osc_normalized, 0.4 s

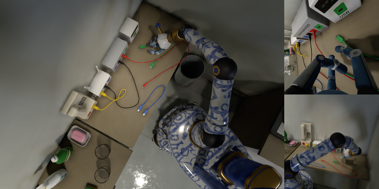R 633 -94 69, 39 62 -68, -36 -58 -73, 28, tips 0 29 102, 16 10 147, -16 10 147. Base. Camera 332 203 1360, 9 -7 -99, -64 -77 -1

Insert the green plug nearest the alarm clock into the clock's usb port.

[0.000, 0.000, 0.000, 0.000, 0.000, 0.000, 0.53, 0.000, 0.000, 0.000, 0.026, 0.011, -0.002, -0.019, 0.013, 0.000, 0.000, 0.000, 0.000]
